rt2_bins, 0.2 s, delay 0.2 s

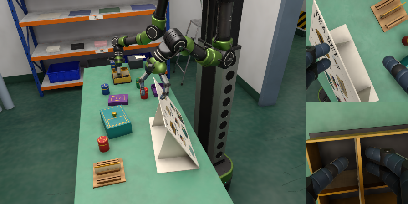R 347 -543 46, 13 -13 -98, -27 -96 10, 23, tips 0 -21 145, 12 19 146, -12 19 147. L 468 274 335, 29 25 -93, 64 -77 -1, 72, tips 0 45 145, 12 -44 147, -12 -44 147. Base. Camera 862 1064 867, -37 -75 -54, -88 47 -5

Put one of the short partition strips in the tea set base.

0 121 129 141 128 128 126 207 128 128 128 128 128 128 128 128 128 128 128 128 128 128 128 110 128 128 128 128 128 128 128 128 128 128 128 128
